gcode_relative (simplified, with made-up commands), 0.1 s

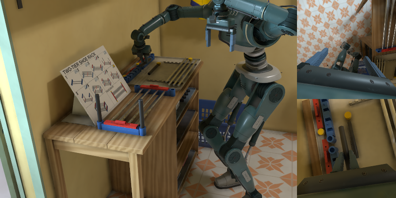R 460 -426 87, -26 -36 -90, -81 59 0, 17. L 300 280 352, -1 0 -100, 48 -88 0, 110. Base. Camera 962 1593 784, -22 -88 -42, -96 27 -5

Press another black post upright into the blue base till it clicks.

T1 G91 G1 X4.8 Y10.6 Z4.2 A3.2 B-2.4 C0.0 S8.5
